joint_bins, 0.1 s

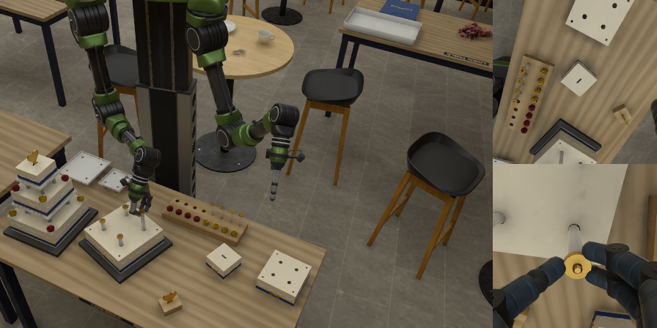R joints -45 8 91 -34 -81 -118, 449 64 934, -4 0 -100, -96 29 3, 14, tips 0 -16 144, 12 15 146, -12 15 146. L joints 49 23 117 29 -108 151, 439 550 1194, 0 0 -100, 100 4 0, 126, tips 0 75 145, 12 -74 147, -12 -74 147. Torso joints 768. Base. Camera 1623 569 2293, -75 -8 -66, -17 98 7

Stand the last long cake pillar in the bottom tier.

128 128 128 128 128 128 1 128 128 128 128 128 128 128 128 128 128 128 128 128 128 128 255 128 128 128 128 128 128 128 128 128 128 128 128 128
